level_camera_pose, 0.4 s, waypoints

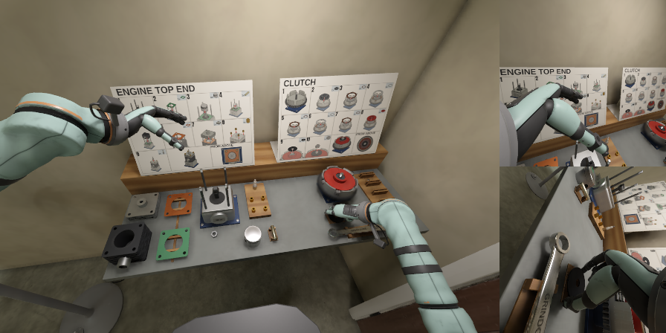R 315 609 354, 13 92 37, -92 -3 39, 36, tips 13 5 105, 13 71 105, 5 36 62. L -153 252 356, 76 62 17, 18 4 -98, 81, tips 13 10 103, 18 -89 104, 3 -89 105. Base. Camera 1447, 1 71 70, 100 -1 0
R579652338513592537408497539036t500500500i500500500m500500500 L462563339576562517518504402081t500500500i500500500m500500500 B500500500

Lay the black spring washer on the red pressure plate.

R579652338513592537408497539019t500504500i500495500m500500497
